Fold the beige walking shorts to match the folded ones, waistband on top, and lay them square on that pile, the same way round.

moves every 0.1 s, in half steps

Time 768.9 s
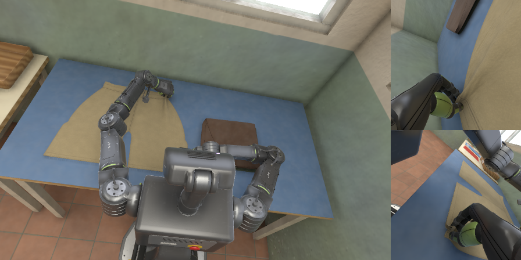C554 R525743365500600501403500523005t514538625i521558625m504556625r487549622l472553609e622708369 L502742473506590544400506502004t515466626i522446626m504448626r488450622l472446610e452704385

Rt503524490i500488496m501490497 Lt502480493i499510496m500506497l500505499
Rt505536481i499481492m501487495 Lt504464484i498519492m501510494
Rt506539476i499479490m501486493 Lt506454475i498525488m502513492
Rt506539477 Li498525488m502513493
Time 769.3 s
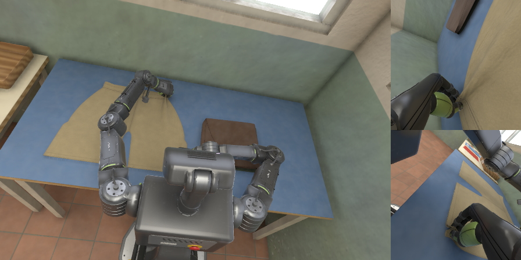C554 R524743365500600501403500523000t514540624i519557625m504554625r487549621l472552609e622709369 L502742473506590544400506502001t515464625i520447626m503450626r488453622l472451609e452704385

hold
hold
R499492497 L496498498500500500500t506456475
R496478498 L495490497t506455475i498527487m504513493
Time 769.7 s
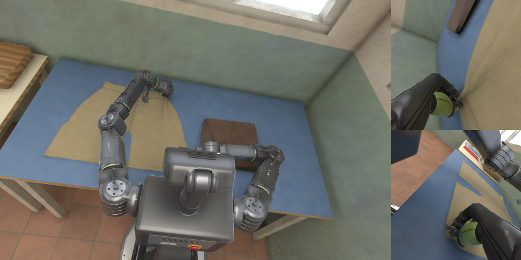C554 R524743365501600500403500523000t515541624i519557625m505555626r487550621l472552609e622708369 L502742473506590544400506502000t515463625i521446626m501450626r488453622l472451609e452704385

R492462498500502500500 L495482497502500501500
R490452497 L495474497503500499500m504514493e489486499
R485442499 L493468496503500499500e489484499
R482436500 L490466497504500500500e487486498
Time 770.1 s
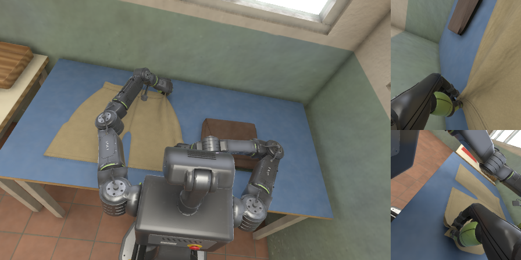C554 R522733365501600500403500523000t515541624i519557625m506555626r487550621l472552609e619702373 L501738473507589545400506502000t516462625i521446627m502450626r488453622l472451609e449701385

R478436500500502500500 L490466497505500498500t505455475
R478438500 L490468497
R476440499 L487468498503498499500
R475442501 L487470498504498500500i497529486m503515492
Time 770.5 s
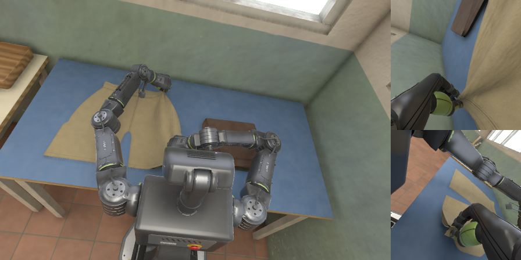C554 R517719366501600500403501524000t515541624i519557625m506555626r487550621l472552609e612692377 L498731473507588547400507502000t516462625i521445627m502450626r488453622l472451609e446699384

R470442501500502500500 L488470496505500498500
R469444500 L486470497
R462446499 L483470498503500499500
R462450501502502501500 L483470498504500500500
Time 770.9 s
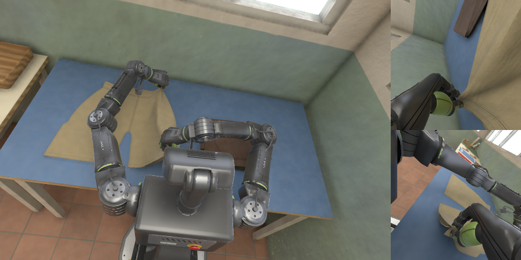C554 R509707366501600500403501525000t515541624i519557625m506555626r487550621l472552609e602683379 L495725473508586550400508502000t517462625i522446627m503450627r488453622l472451609e443697383

R462454499 L484474496503500499500
R465460498 L484478496503500499500
R473470500 L487484498503500499500
R480478499 L492486498503498499500
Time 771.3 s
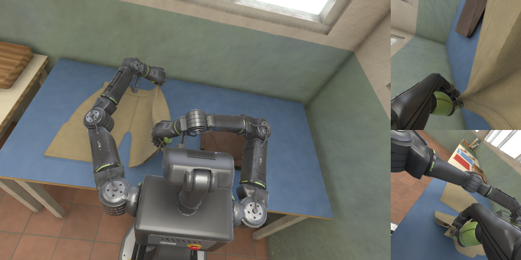C554 R501699367501600501403501526000t515541624i519557625m506555626r487550621l472552609e594677380 L491720473509585552400509503000t517462625i522446627m503450627r488453622l472451609e441696383

R491486500
hold
hold
hold
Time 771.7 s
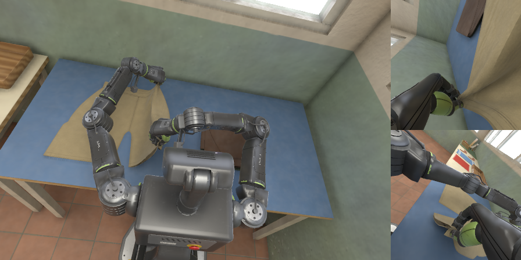C554 R500698367501600501403500526000t515541624i519557625m506555626r487550621l472552609e592676380 L490720473508585552400509502000t517462625i522446627m503450627r488453622l472451609e440696382

R502498496
L501496498
hold
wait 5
B500502500
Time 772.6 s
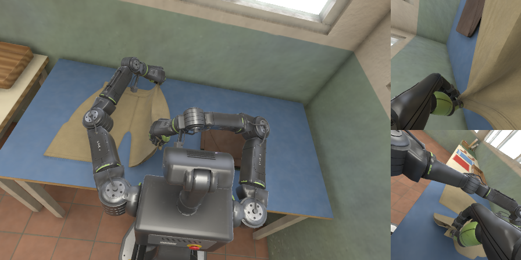C554 R500698367501600501403500526000t515541624i519557625m506555626r487550621l472552609e592676380 L490719473508585552400509502000t517462625i522446627m503450627r488453622l472451609e440696382

B500510500
B500522500
B500535500
B500545500
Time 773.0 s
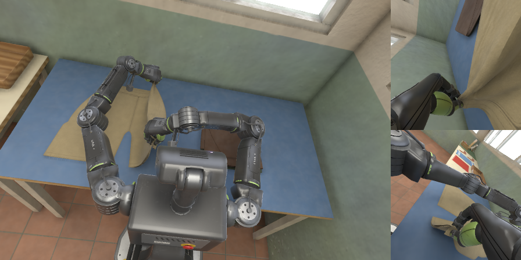C554 R493697367500600501403500526000t515541624i519557625m506555626r487550621l472552609e584676381 L483719473508585552400508502000t517462625i522446627m503450627r488453622l472451609e432696383

B500551500
B500552501
B500548501
B500541500
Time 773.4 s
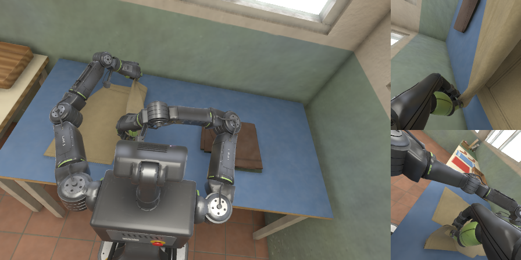C554 R468698369501600501403501526000t515541624i519557625m506555626r487550621l472552609e561676382 L458720475509585552400509501000t517462625i522446627m503450627r488453622l472451609e409696384

B500530500
R508498497499502502500 B500517500
hold
hold
